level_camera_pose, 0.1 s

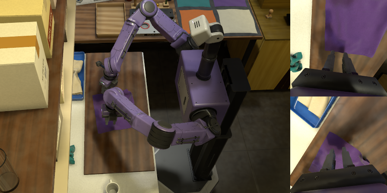R -120 1470 1096, -18 98 0, 57 10 81, 24. L -86 1467 906, -9 100 0, 98 9 15, 26. Base. Camera 1540, 5 81 59, 100 -6 0
R470868524482598500557510581024 L479867476491600500598509515026 B500500500

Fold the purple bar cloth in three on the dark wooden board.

R464870523487599501573509567024 L473869475493600500598507518026
